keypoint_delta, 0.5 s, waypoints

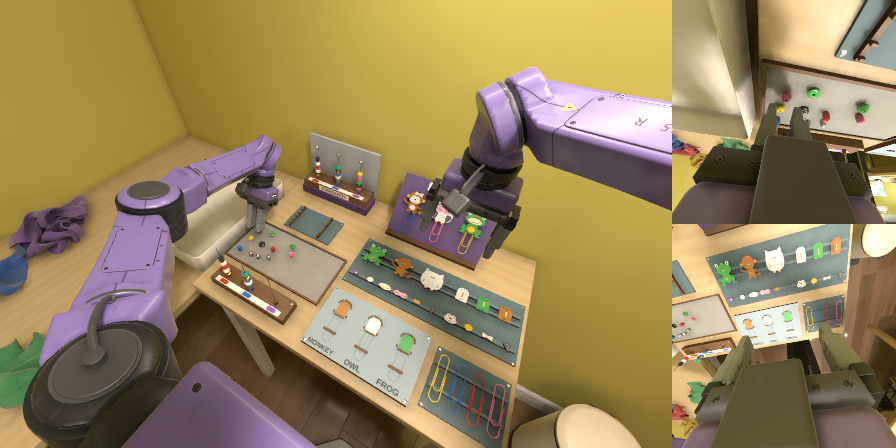R 199 367 312, 0 100 0, 85 0 -53, 94. L -229 619 566, -21 91 -36, 86 0 -51, 22. Base. Camera 653, 0 74 68, 100 0 0

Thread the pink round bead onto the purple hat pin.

R500500500 L500524499500500501500500501 B500500500
